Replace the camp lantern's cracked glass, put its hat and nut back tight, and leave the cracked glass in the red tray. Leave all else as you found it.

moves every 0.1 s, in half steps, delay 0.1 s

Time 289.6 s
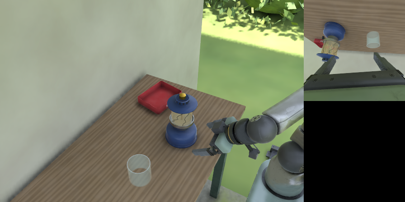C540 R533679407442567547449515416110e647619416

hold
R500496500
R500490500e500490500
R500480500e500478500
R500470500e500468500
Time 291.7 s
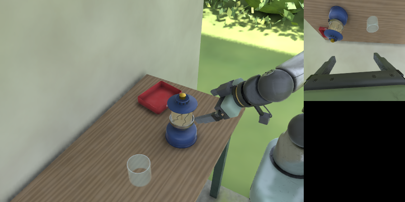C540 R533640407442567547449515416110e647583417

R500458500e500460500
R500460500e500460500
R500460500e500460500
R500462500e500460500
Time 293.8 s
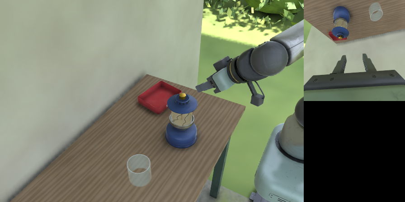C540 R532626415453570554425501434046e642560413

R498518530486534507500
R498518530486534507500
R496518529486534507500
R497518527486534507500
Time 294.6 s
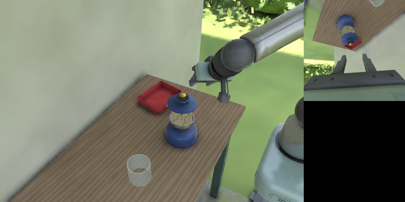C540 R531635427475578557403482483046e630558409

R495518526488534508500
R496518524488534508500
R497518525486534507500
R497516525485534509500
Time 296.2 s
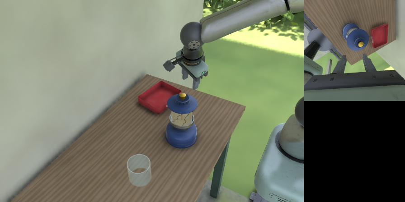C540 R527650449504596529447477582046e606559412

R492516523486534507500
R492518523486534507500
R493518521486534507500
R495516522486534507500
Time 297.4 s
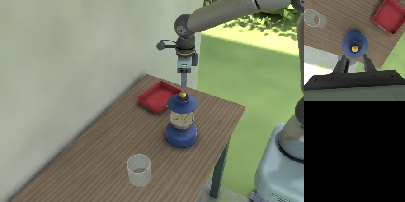C540 R523660461500600500514500599046e594563420

R499500502500500500500
R500500500
R500502500
R500508500
R500518500
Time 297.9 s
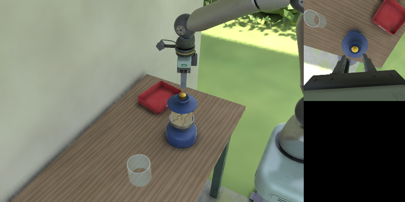C540 R523660462500600500514500599046e593563420

R497536501
R496548505
R496550505500502500500
R499546502
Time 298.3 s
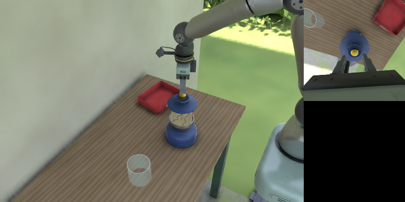C540 R522668462500600500514500599046e590564421

R500538500
R500532500
R500522500
R500514500
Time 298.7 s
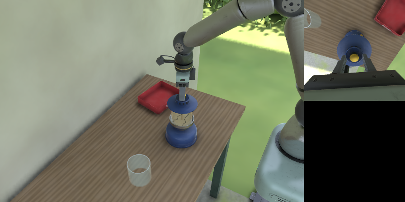C540 R522677462500600500515500599046e585566423

hold
hold
R500500500500500500468
hold
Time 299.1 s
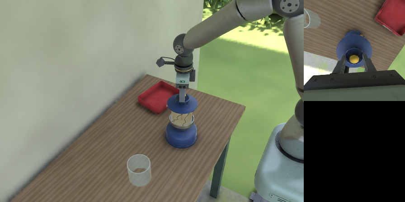C540 R522678462500600500515500599046e585567423

hold
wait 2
R499502502
R499504502500494500500
R499504502500460500500
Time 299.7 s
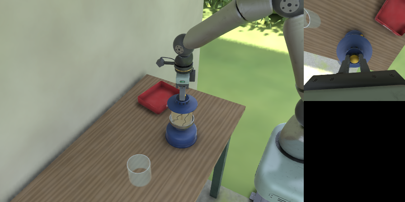C540 R522678462500600500514500599025e584567423

R499504502500424500500e502500505
R499504502500404500500
R499504502500394500500
R499504502500390500500
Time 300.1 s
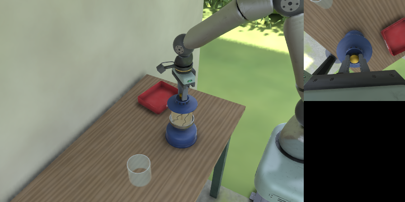C540 R522678462500600500458500591025e585567424

R499504502500388500500
R499504502499388502500
R499504502500392500500
R499504502500406500500
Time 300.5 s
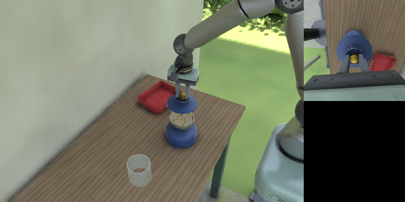C540 R522678462500600500405500530025e587567428

R499504502500420500500
R499502502500440500500
R499500502500458500500
R499500502500476500500
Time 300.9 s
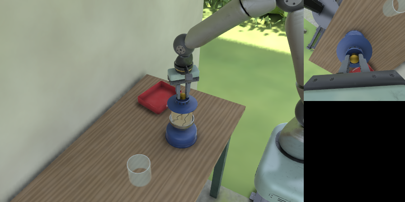C540 R522678462500600500403500477025e589567431

hold
hold
R499500502500500500513
hold
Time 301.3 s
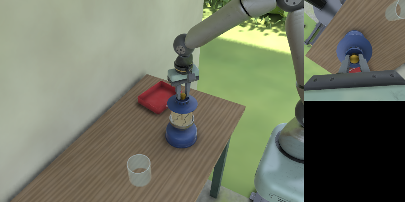C540 R522678462500600500405500470025e589567431

hold
hold
R500500500500504500500
R500500500500528500500
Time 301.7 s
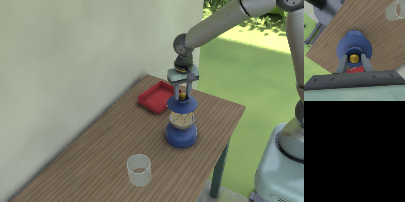C540 R522678462500600500404500471038e589567431

R498500499500558500500
R500500500500582500500
R500500500500596500500
R500500500500602500500
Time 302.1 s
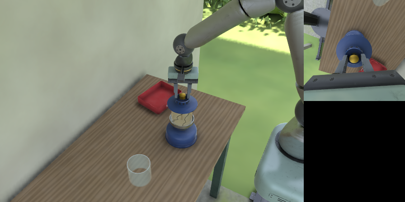C540 R522678462500600500402500519038e588567430

R500500500500604500500
R500500500500604500500e490500478
R501500498500604500500
R501500498500602500500
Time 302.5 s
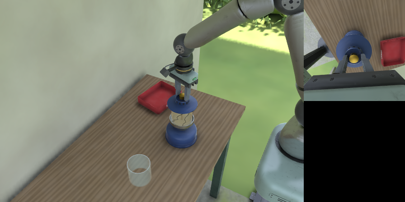C540 R522678462500600500444500583038e586567426

R501500503500602500500
R500500500500604500500
R498500499500604500500
R500500500500602500500
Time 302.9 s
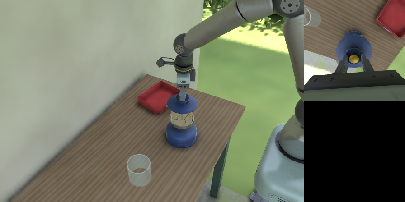C540 R522678462500600500520500598038e585567423

R500500500500602500500
R500500500500604500500
R500500500500604500500
R500500500500604500500
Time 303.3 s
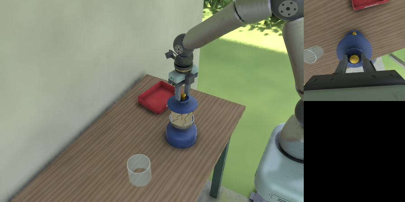C540 R522678462500600500584500555038e583567420

R500500500500602500500
R500500500500602500500
R500500500500604500500e485504476
R500500500500604500500
